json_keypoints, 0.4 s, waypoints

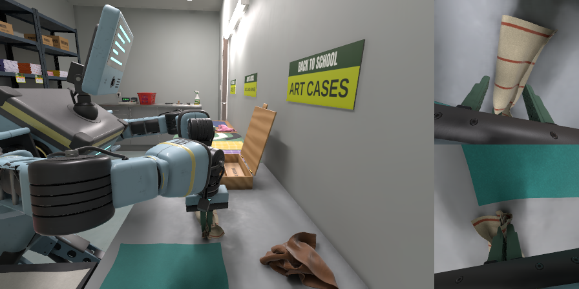R 536 -185 20, 0 11 -99, -99 -13 -1, 3. L 521 -68 71, 1 -8 -100, 99 13 0, 58. Base. Camera 524 -751 398, 7 97 -23, 100 -6 2
{"right": {"points": [536.5, -198.1, 139.0, 547.5, -183.2, 19.9, 524.6, -186.2, 19.7]}, "left": {"points": [519.4, -58.8, 190.2, 559.4, -63.0, 70.6, 482.1, -73.3, 70.5]}, "base": [0.0, 0.0, 0.000]}

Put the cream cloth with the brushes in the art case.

{"right": {"points": [536.5, -197.9, 144.2, 548.1, -183.1, 25.0, 523.8, -186.2, 24.8]}, "left": {"points": [519.5, -58.8, 190.1, 559.5, -63.0, 70.5, 482.2, -73.4, 70.4]}, "base": [0.1, 0.1, 0.000]}
